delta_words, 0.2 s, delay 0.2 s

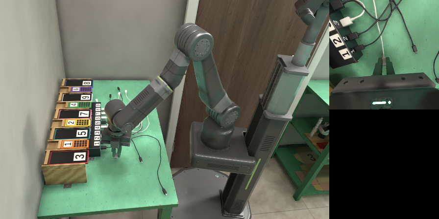R -109 852 782, -1 100 0, 100 1 -6, 10. Camera 895, 7 61 79, 99 -11 0

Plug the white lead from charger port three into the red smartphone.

R right 6 up 22 near 42 cw 31 close 9
